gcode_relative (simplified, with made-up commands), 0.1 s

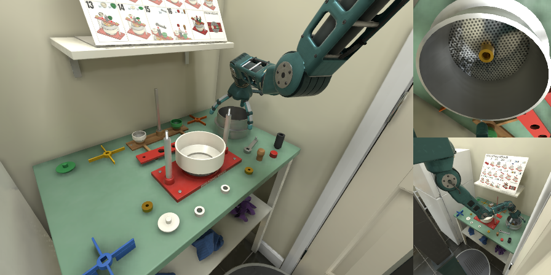R 553 -178 879, 14 -1 -99, -48 87 -8, 148, tips 0 -99 143, 86 50 144, -86 50 143. Base. Camera 1 360 1237, 68 -50 -53, -55 -83 6

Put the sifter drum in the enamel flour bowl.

G4 P0
